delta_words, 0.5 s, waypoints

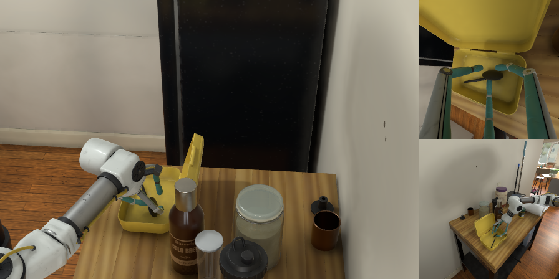R -141 1243 1232, 33 86 40, -40 51 -76, 36, tips 0 -24 199, 21 12 199, -22 13 199. Base. Camera 1288, 0 64 76, 100 0 0

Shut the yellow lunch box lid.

R right 1 up 72 away 2 close 1t500500500i500499500m501499500
